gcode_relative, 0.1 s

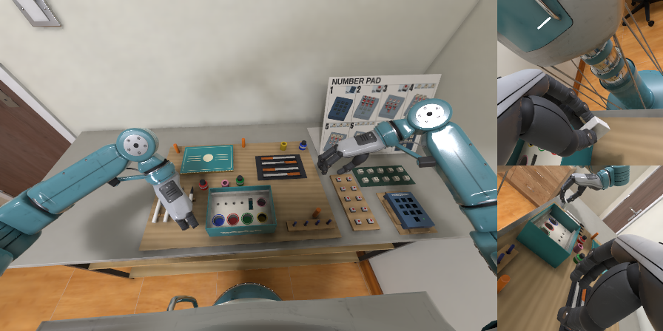R 433 -266 951, 1 20 -98, 8 98 20, 36, tips 15 21 124, 24 72 125, 7 72 126. L 330 150 903, 0 0 -100, 76 65 0, 7, tips 15 -36 124, 24 -58 125, 6 -58 125. Base. Camera 146 -5 1352, 62 -4 -78, -6 -100 0

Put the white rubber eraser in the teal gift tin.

T1 G91 G1 X0.0 Y0.0 Z0.0 A0.0 B0.0 C0.0 S36.3
T2 G91 G1 X5.0 Y-13.0 Z6.8 A0.2 B0.0 C4.0 S0.0
